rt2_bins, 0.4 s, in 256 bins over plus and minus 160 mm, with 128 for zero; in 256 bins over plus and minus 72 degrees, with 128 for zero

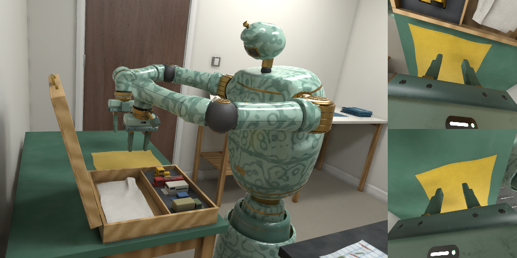R 559 -297 104, 1 16 -99, -100 1 -1, 44. L 555 -88 102, 0 -15 -99, 100 0 0, 44. Base. Camera 858 867 464, -46 -85 -26, -89 44 12

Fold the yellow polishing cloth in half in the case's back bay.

0 123 129 78 128 128 128 153 124 133 79 128 128 128 153 128 128 128
